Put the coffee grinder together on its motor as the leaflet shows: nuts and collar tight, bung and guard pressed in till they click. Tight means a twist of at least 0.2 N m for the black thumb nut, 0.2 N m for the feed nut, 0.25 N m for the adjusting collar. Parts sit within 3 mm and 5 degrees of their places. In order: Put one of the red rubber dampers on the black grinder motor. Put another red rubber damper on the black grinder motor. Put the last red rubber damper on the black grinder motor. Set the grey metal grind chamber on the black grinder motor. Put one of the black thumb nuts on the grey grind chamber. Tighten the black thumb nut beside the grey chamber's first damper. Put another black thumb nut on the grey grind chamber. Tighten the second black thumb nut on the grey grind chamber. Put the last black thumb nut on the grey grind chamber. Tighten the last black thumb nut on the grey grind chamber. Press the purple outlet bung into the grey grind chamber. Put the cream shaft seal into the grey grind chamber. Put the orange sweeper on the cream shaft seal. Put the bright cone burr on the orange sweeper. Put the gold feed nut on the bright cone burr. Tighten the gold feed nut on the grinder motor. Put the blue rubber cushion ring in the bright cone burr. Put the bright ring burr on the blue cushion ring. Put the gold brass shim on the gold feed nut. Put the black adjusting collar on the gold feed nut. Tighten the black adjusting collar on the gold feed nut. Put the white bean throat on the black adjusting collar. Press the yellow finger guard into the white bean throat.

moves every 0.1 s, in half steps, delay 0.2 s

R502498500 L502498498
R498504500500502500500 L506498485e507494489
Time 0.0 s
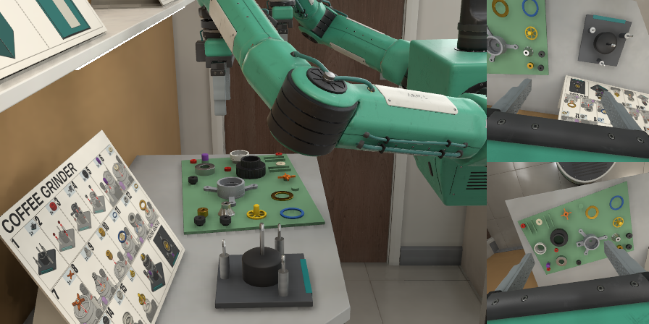C520 R524561607501600500495500400110e557546682 L489566517500600499495499400110e522548438

R491514505500506500500e504500503 L512498464e522484467
R481526510500510500500e513496508 L518498435e543472438
R472538516500512502460e522490511 L525498410e562462417
R460550519500514502460e524486513 L529496394e579458409
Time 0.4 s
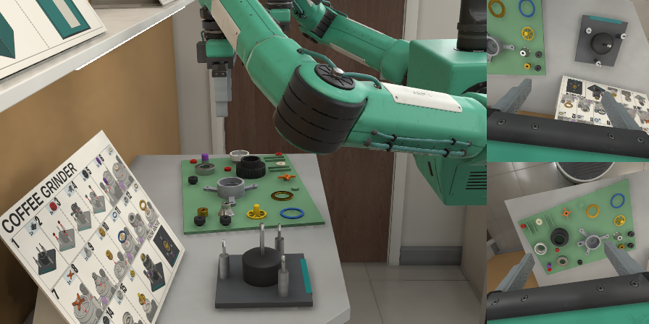C520 R521564608501600500491500400110e559546683 L491566510500600499495499400110e527545431

R453560524500514500460e517496510 L530496389e586460412
R447566529500516500462e505514507 L530498387e582480419
R445568529500516502500e495526505 L529498392e571508426
R443570529500518502500 L528500390e566526431
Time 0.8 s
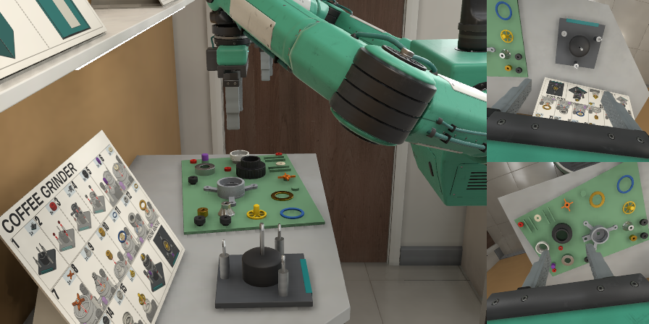C520 R512576613501600500481500402036e563546686 L497566488500600500496500400110e544538412

R445568529500518502500 L528498390e565530437
R447568531500518502500 L530498389e565532443
R447570531500520502500 L532498389498500500500e564534449
R447568529500520502500 L530498389e565536453
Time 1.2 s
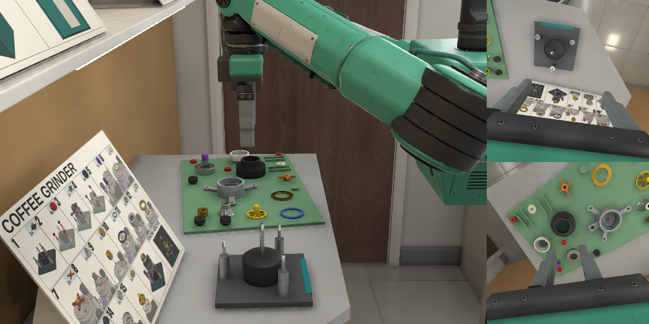C520 R500591619501600500469500405036e561552686 L502566465500600500495500400110e559544398

R445568529500518502500 L531498391e565536457
R449570529500518502500 L530498389e566530463
R455574524500518502500 L530498389e571514469
R470570516500516502500 L529498395e571502475
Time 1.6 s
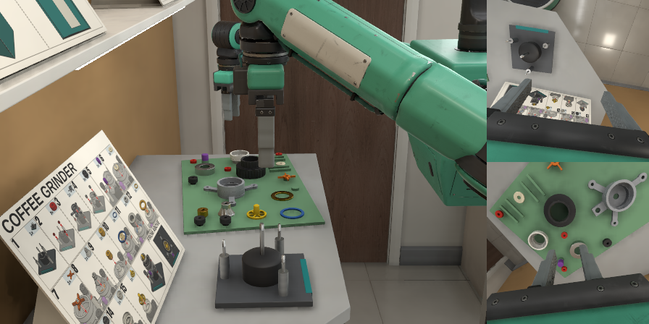C520 R488606625500600500456500410036e558558685 L508566442500600500495500400110e574551389

R485564510500516502500e489536495 L528498402e568498479
R495560507500514500500 L526498406e562498484
R497550504500514500500 L525498414e553496489
R498542502500512502500 L523498425e543494492
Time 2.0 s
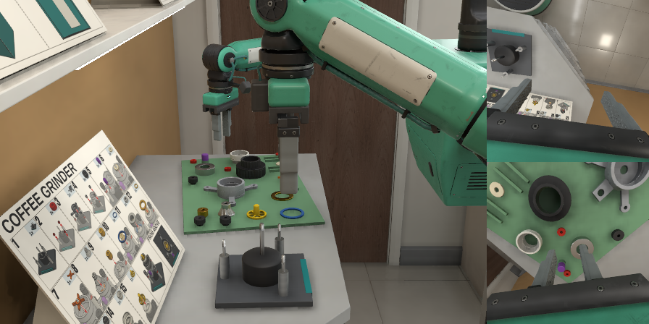C520 R483620628500600500446500416036e556564685 L513566421500600500495500400110e589552384

R502528500500510502500 L517498443e530494496
R502518502500508500500 L510496466e516490500
L506498485
hold
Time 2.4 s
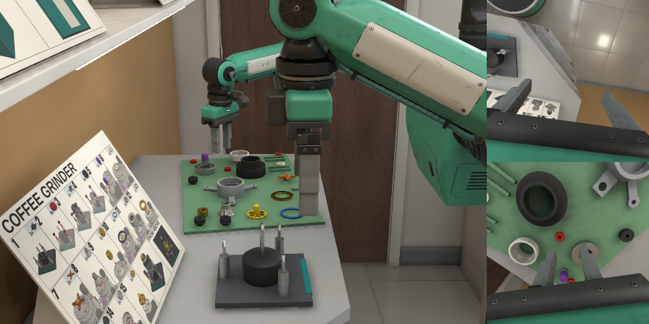C520 R483627628500600500439500420036e556567685 L516566408500600500496500400110e596552383

hold
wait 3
R504498501 L502496504
L504494503
hold
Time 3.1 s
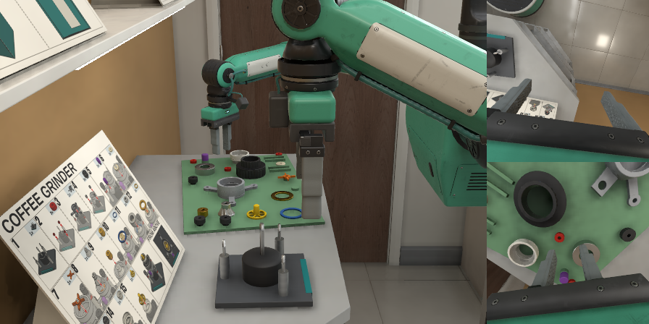C520 R483627628500600500439500421036e556567685 L517566408500600500496500400110e597552383

R502498502
hold
R502498502
R509506505
R515520508
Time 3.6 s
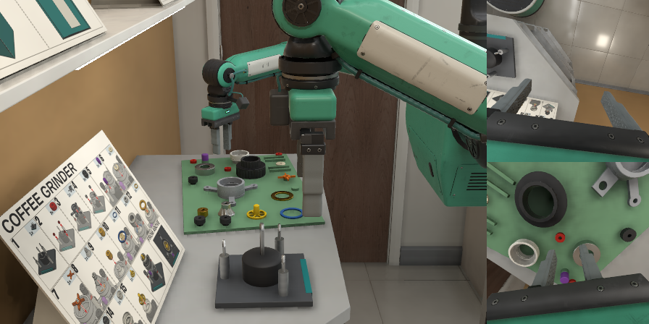C520 R483627628500600500439500421036e556567685 L517566408500600500496500400110e597552383

R517530510498502500500
R517532510
R513538508
R507548505 L502498502
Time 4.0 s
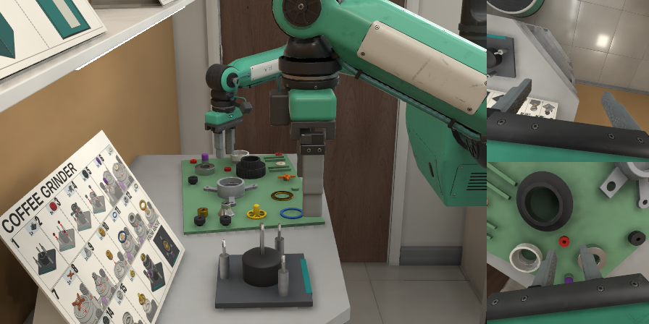C520 R486632630500600500438500421036e559569687 L517566408500600500496500400110e597552383

R504544501
R502530500
R502512500
hold
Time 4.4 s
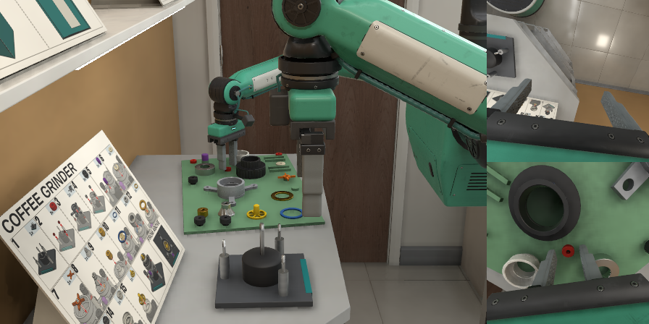C520 R487641630500600500438500421036e559572687 L517566408500600500496500400110e597552383

hold
R502498502500500502478
hold
hold
hold
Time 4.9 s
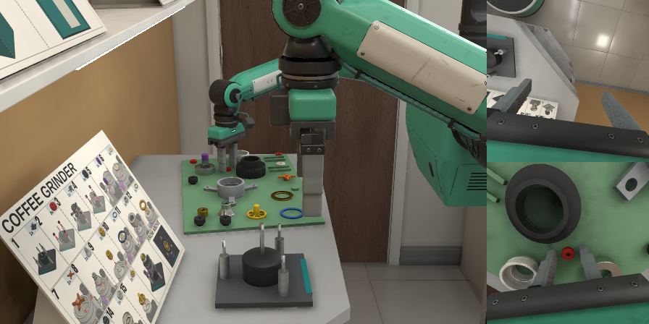C520 R487641630500600500438500421020e559573687 L517566408500600500496500400110e597552383

R502494500
R502474500500500500495
R501448496
R502418484e491466493
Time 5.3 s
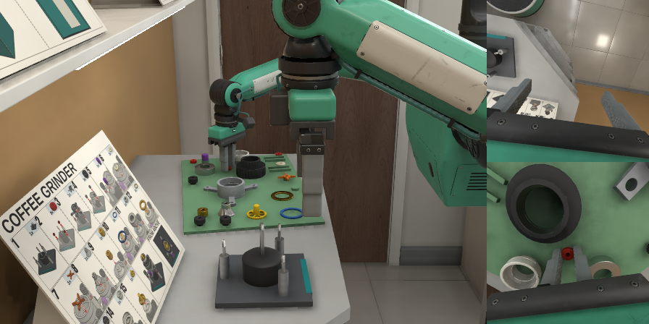C520 R487639630499600500438500421019e559572687 L517566408500600500496500400110e597552383

R503402463e480460484
R504402433e462458469
R504422407
R502444387
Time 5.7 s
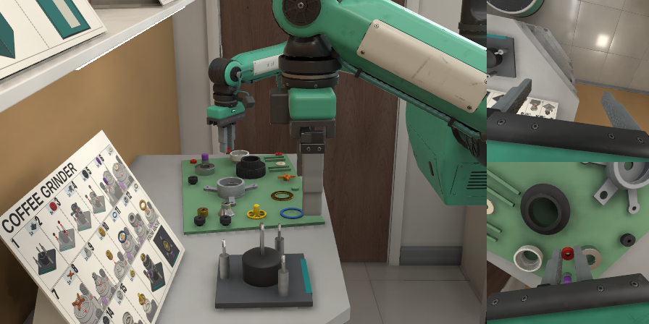C520 R487621622499600500438499421019e556565685 L517566408500600500496500400110e597552383

R503466379
R504484374
R506494370e429486420
R504498372
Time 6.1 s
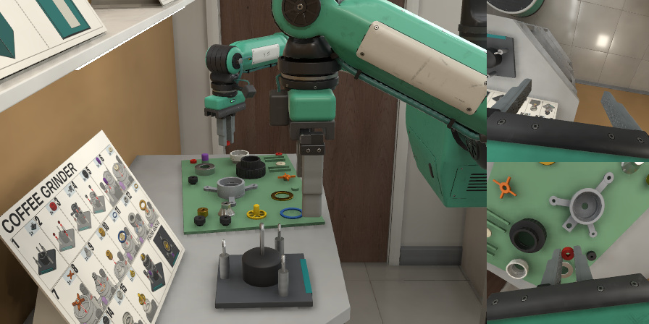C520 R487613598500600500438500421019e543560672 L517566408500600500496500400110e596552383

R504498370
R504498372
R504496372
R504498372e452492395
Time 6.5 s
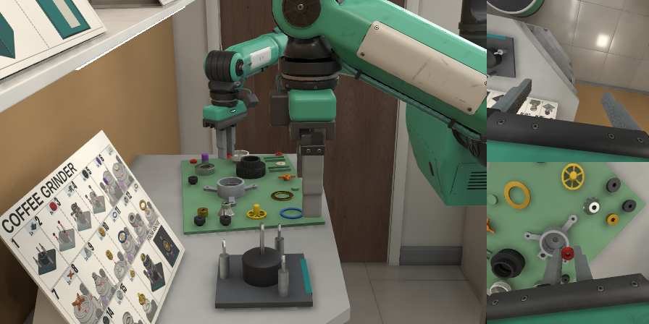C520 R487613570500600501438500421019e529558653 L517566408500600500496500400110e597552382

R504498372
R504496374
R504496374
R504498372
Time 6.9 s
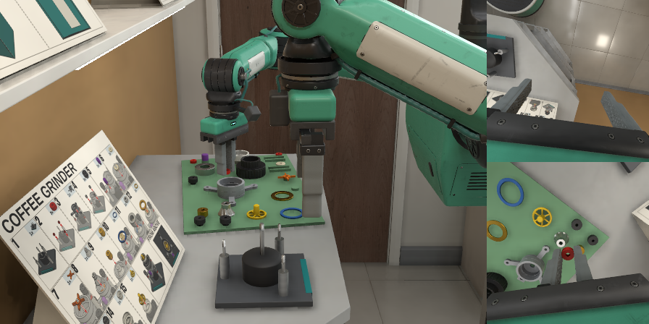C520 R488613543500600501438501421019e520557630 L517566408500600500496500400110e597552383

R504498372
R504498372
R504496372
R504496376
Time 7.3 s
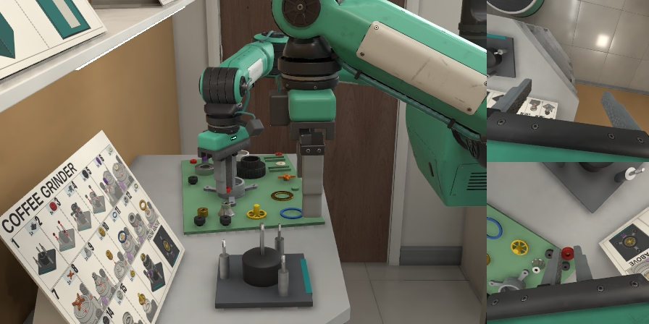C520 R488612516500600501438501421019e517557604 L517566408500600500496500400110e597552383

R503498385
R503504399
R502508423
R502512451
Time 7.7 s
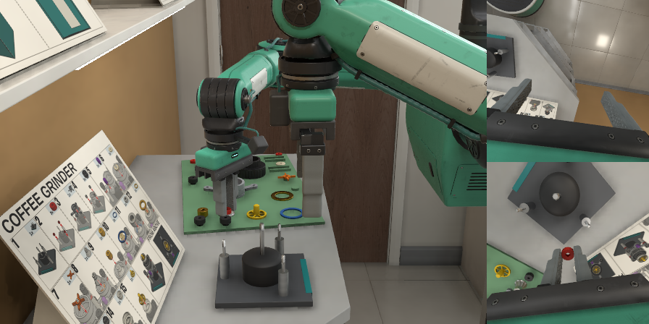C520 R488613491500600501438501421019e520558579 L517566408500600500496500400110e597552383

R501514476
hold
hold
R502498502
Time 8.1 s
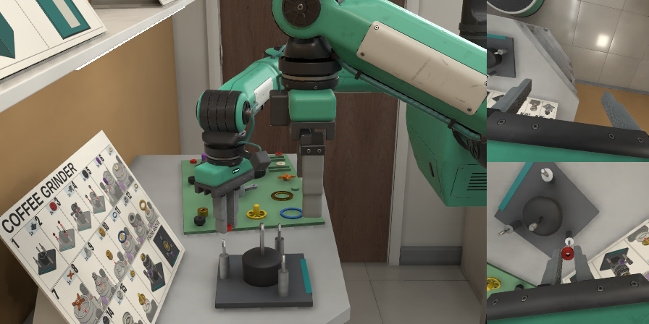C520 R488615484499600500438500421019e522560571 L517566408500600500496500400110e596552383

R502498502
hold
R499502504
R497506504500500498500
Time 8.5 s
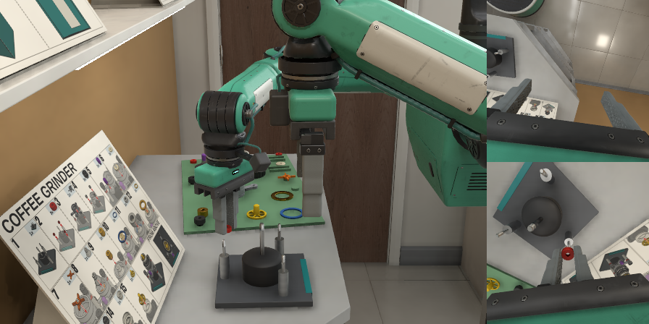C520 R488615484499600500438500421019e522560571 L517566408500600500496500400110e597552383

R497508504
R499508504
R499508504
R500508502
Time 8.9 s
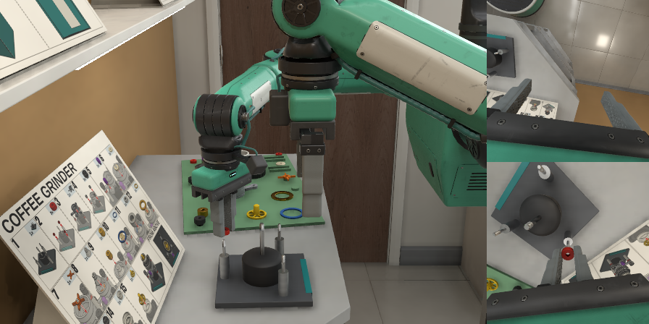C520 R487617484500600500438500421019e522562571 L517566408500600500496500400110e597552383

R502510502
R504510501
R502510502
R502510502
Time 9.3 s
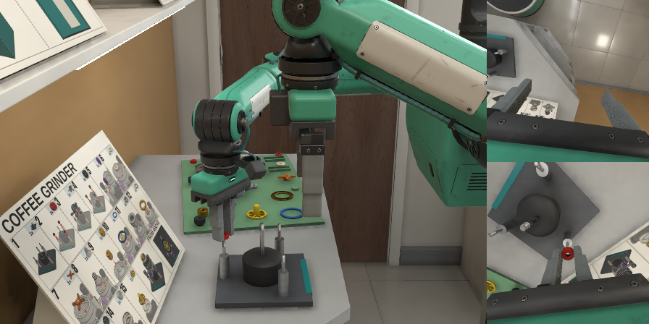C520 R487620484500600500438501421019e522563571 L517566408500600500496500400110e597552383

R502510502
R502508504
R502508502
R502510502
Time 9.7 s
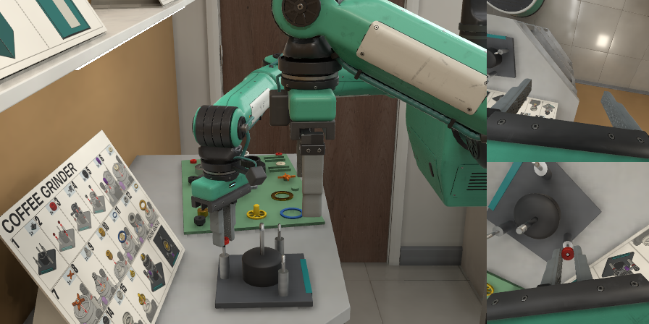C520 R487622484500600500438500421019e522564571 L517566408500600500496500400110e597552383

R502510502
R502510504
R502512504
R502514502
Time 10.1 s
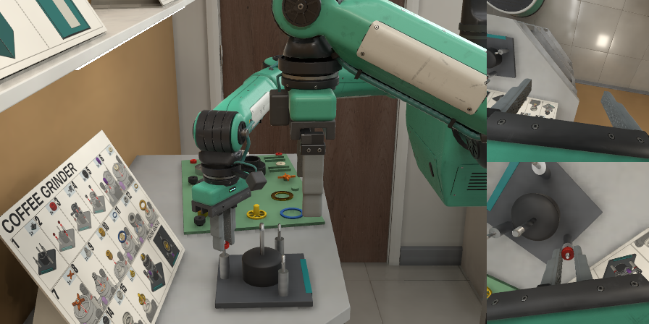C520 R487624484500600500438500421019e522565571 L517566408500600500496500400110e597552383

R502510502
R502508502
R502510502
R502506502
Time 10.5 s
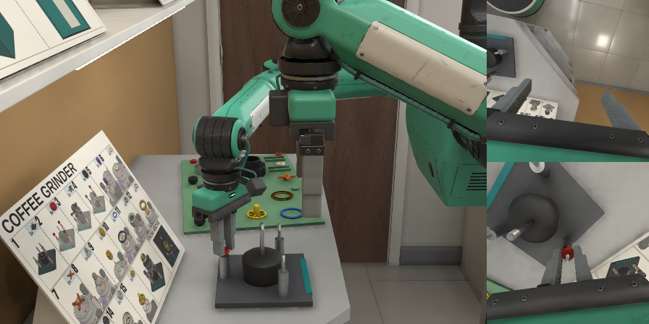C520 R487627485500600500438501421019e522567571 L517566408500600500496500400110e597552383

hold
R502500502
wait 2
R502500502500500500514
R502500502500500500507
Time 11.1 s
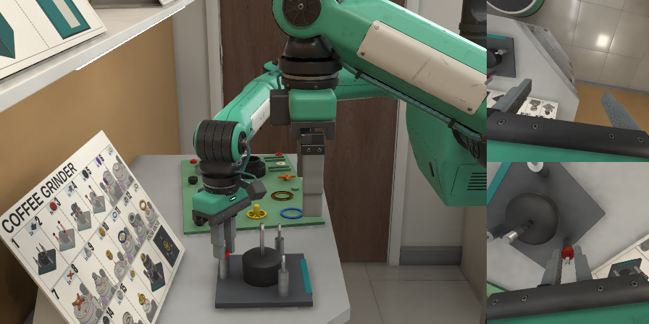C520 R487628484500600500438500421019e522567570 L517566408500600500496500400110e597552383

hold
hold
R504490503
R504472503
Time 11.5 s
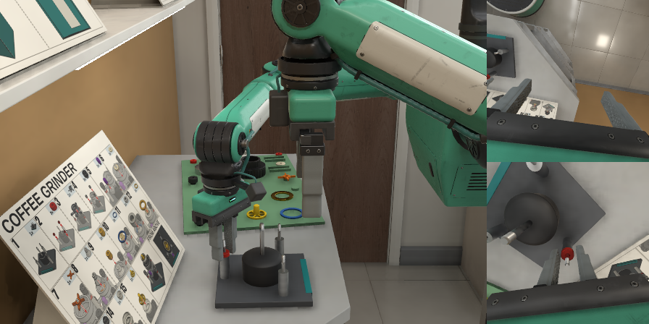C520 R487629484500600500438501421026e522568570 L517566408500600500496500400110e597552383

R501450510
R496432533
R492432566
R485456601
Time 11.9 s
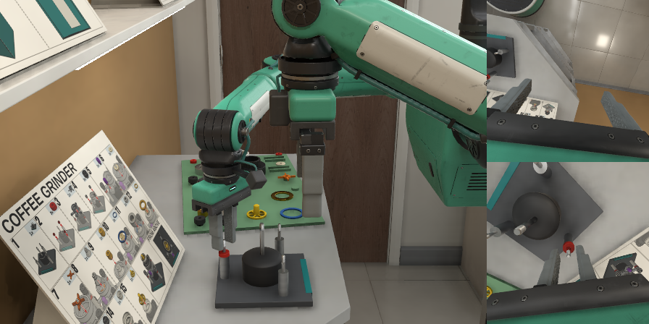C520 R487620487500600500438500421026e521563573 L517566408500600500496500400110e597552383

R481486623
R479504634
R481510634500500500510
R481510634
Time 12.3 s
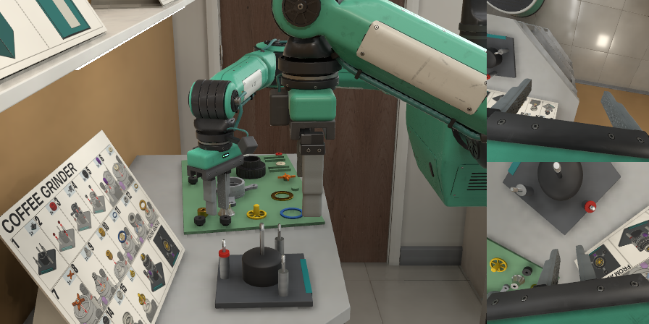C520 R483615510500600500438500421026e517559596 L517566408500600500496500400110e597552383

R482510631
R480510632
R481510634
R481508634
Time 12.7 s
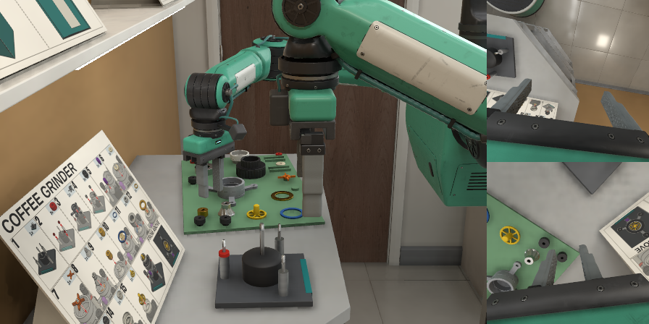C520 R478617537499600500439499421036e518561621 L517566408500600500496500400110e597552383

R480508632
R480510632
R480510632
R481508634502498500500e538502580
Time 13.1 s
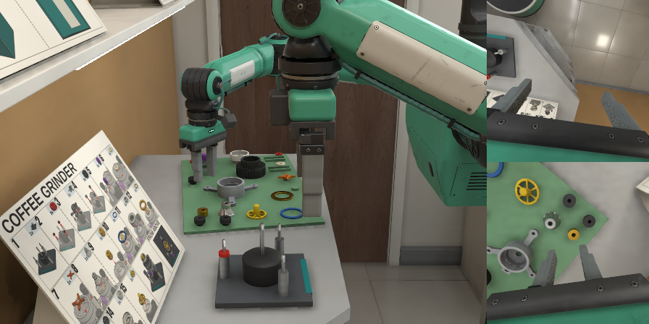C520 R474619564500600500439500421036e524563643 L517566408500600500496500400110e597552383

R480508632
R480508630
R482510629
R480508632
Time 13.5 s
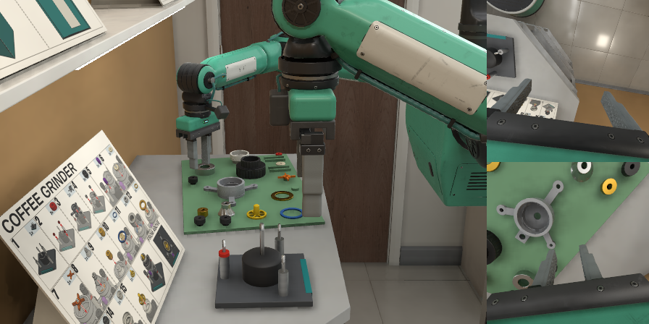C520 R470622591500600500439500421036e533564660 L517566408500600500496500400110e597552382

R480508632
R480508632
R482508629
R482510627e528504531
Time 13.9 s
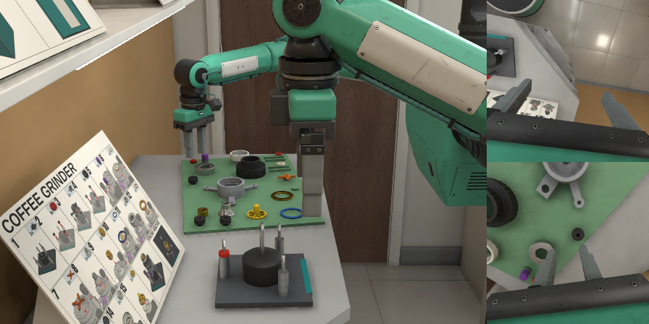C520 R465624618500600500439500421036e541566671 L517566408500600500496500400110e597552382

R483516621e521506524
R485524603e516508516
R491532576
R495530543
